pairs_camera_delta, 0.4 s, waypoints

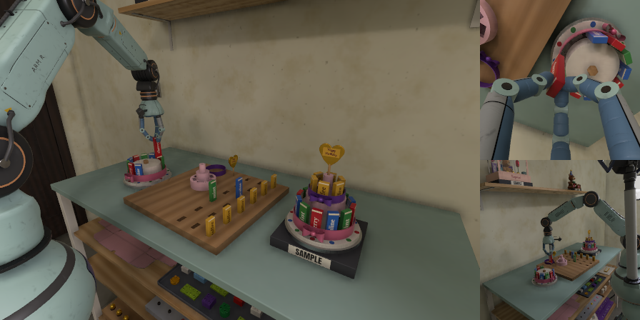R -336 -86 946, 3 95 32, -84 -15 53, 6, tips 0 -16 146, 6 6 143, -6 6 143. Base. Camera 1286, 0 -94 -34

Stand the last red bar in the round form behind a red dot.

position x=-13 y=+9 z=+8 rotation rx=+0.1 ry=-0.1 rz=+0.3 grip=-1 thumb thumb_x=+0 thumb_y=+24 thumb_z=-15 index index_x=-6 index_y=-18 index_z=-9 middle middle_x=+7 middle_y=-17 middle_z=-9 | base forward=+0 left=+0 turn_left=+0.0
